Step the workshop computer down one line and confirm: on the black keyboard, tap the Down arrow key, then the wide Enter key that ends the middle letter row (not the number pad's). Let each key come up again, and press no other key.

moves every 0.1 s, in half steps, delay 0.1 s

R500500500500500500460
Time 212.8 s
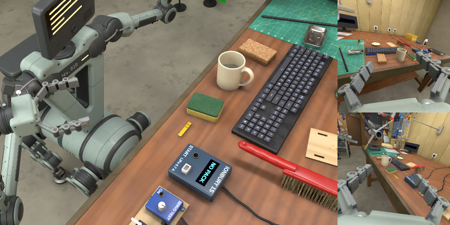C550 R447642385593507535535503406116e377721351 L523642517548511413421462452116e491719585

R513502503502502506460
R534506510504506514460
R556508516508510521500
R574510522511512524500
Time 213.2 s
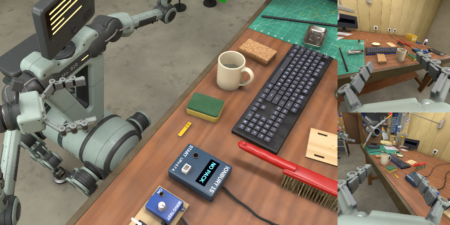C550 R452643386594513533532508406114e377717350 L523642517548511413421462452116e491719585

R589514524511514526460e547440492
R598516528512516528460e570438498
R601516529511518526460e580442506
R603516529511518524460
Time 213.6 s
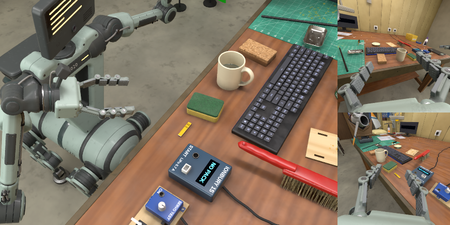C550 R473646392592531524518522404064e387704348 L523642517548511413421462451116e491719585

R603518529511518526460
R603518531511520526460
R603518531511522524473
R603520529510522522500
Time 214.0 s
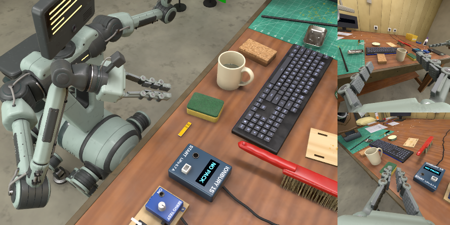C550 R496650398587548514499531405006e406691352 L523642517548511413421462451116e491719585

R603522529510522520500
R603522529511522518500
R603524529512520513500
R602526527513518509500
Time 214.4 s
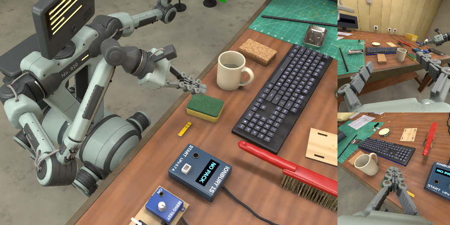C550 R519654404580560505478537410000e424681363 L523642517548511413421462451116e491719585

R602528527516518504500
R602530527516516500500
R595534524516514498500
R584536519514512498500
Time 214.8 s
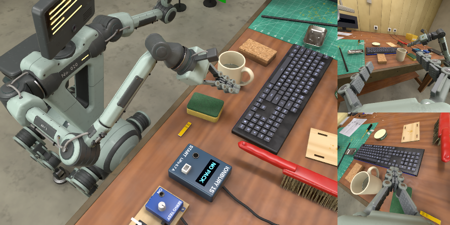C550 R541661409578563503465546418000e437679375 L523642517548511413421462451116e491719585

R568536515510508499500
R555534512508506498500
R539528508
R526522504
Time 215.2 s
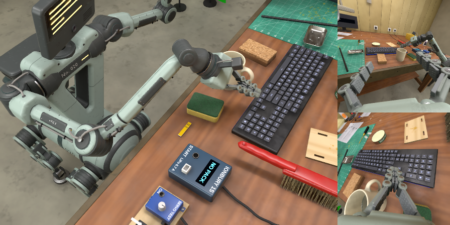C550 R556669412578563503461552424000e444680383 L523642517548511413421462451116e491719585

R513514503
hold
hold
R500500500
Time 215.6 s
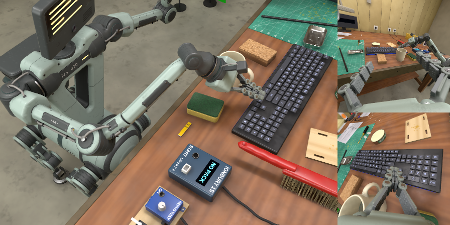C550 R558671412578562503461552424000e446682385 L523642517548511413421462452116e491719585

hold
R502506499
R500512500
R500522500e499522496
R500534500e501528496
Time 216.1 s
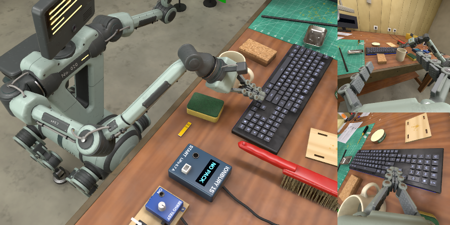C550 R558672412578562503461552424000e446683384 L523642517548511413421462452116e491719585

R500530500
hold
R502492499
R504474501
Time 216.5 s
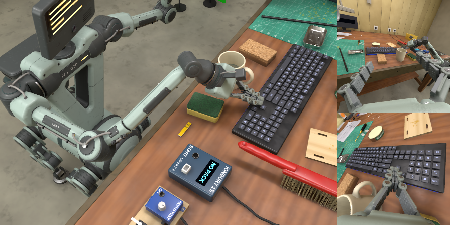C550 R558677412578562503461552424000e445687383 L523642517548511413421462452116e491719585

R522464506
R551470511
R562490515
R557510512
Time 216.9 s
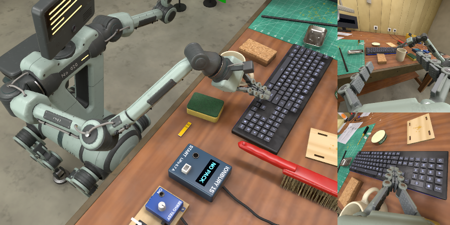C550 R566671414578563503461552424000e451678394 L523642517548511413421462452116e491719585

R539524506
R516534504
R502530501
hold
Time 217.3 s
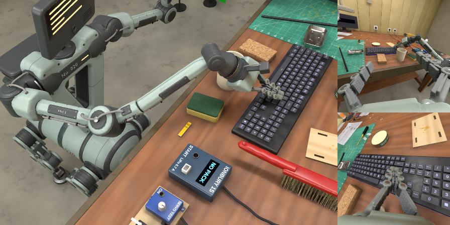C550 R572677415578563503461552424000e452681396 L523642517548511413421462452116e491719585

R500488500
R498462499
R496458501
R498478501
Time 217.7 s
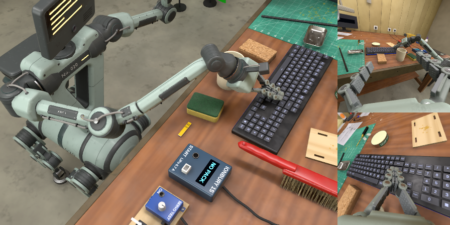C550 R572674415578562503461552424000e452678398 L523642517548511413421462452116e491719585

hold
R500500500
R498498501500500500540
R496486499500500500540
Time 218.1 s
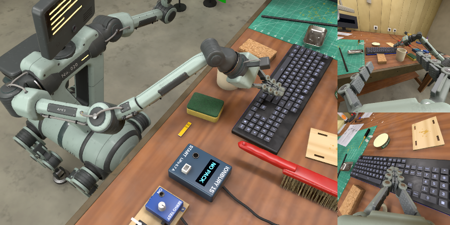C550 R572671415578562503461552424000e452676399 L523642517548511413421462452116e491719585

R489464499500500500540
R473440499500500500540
R456422499500500500540
R441420497500500500540
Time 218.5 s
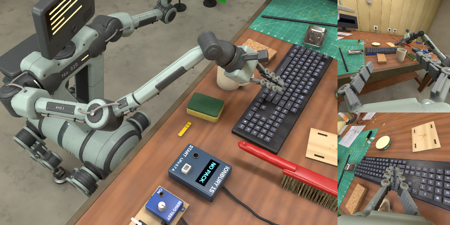C550 R569663415578562503461552424009e451672398 L523642517548511413421462452116e491719585

R431426498500500500540
R429438496501500502540
R433450497501500502540e478488473
R444466498500500500540e486496477
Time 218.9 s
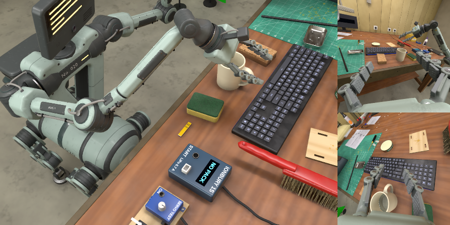C550 R554647414578562503461552424064e446665392 L523642517548511413421462452116e491719585

R458478499501500502538
R477488498501500502500
R492496500
hold
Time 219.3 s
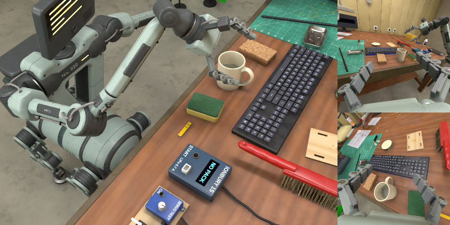C550 R545641414578562503461552424116e443664388 L523642517548511413421462452116e491719585

hold
hold
hold
hold
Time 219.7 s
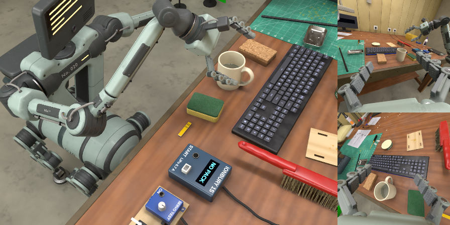C550 R545641414578562503461552424116e443664388 L523642517548511413421462452116e491719585

hold
hold
hold
hold
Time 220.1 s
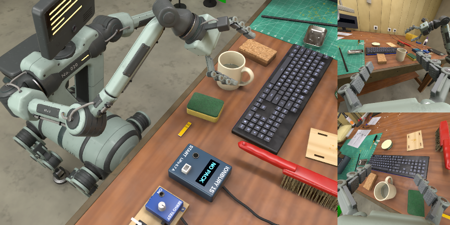C550 R545641414578563503461552424116e443664388 L523642517548511413421462452116e491719585

hold
hold
hold
hold
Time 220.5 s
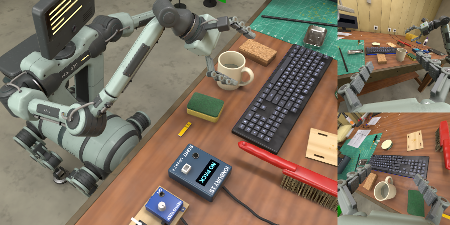C550 R545641414578563503461552424116e443664388 L523642517548511413421462452116e491719585

done
